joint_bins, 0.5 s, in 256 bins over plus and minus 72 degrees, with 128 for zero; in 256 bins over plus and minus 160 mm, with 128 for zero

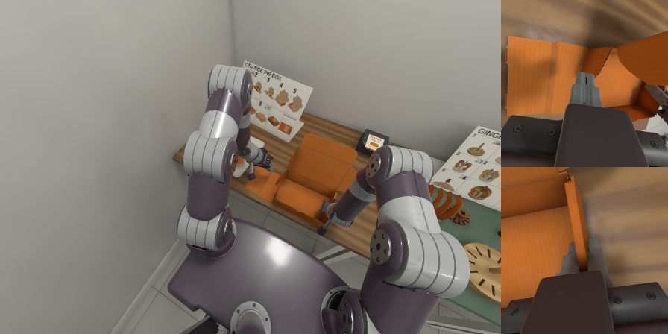R joints -15 42 37 108 11 -35 4, 425 -114 39, 47 2 -88, 2 -100 -1, 13. L joints 17 40 20 116 -73 -32 63, 439 186 114, 35 -42 -84, 1 -89 45, 0. Torso joints 814. Base. Camera 3 36 836, 46 27 -84, 50 -87 0

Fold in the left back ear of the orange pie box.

128 128 128 128 128 128 128 23 123 140 128 117 130 130 129 14 128 128 128 128
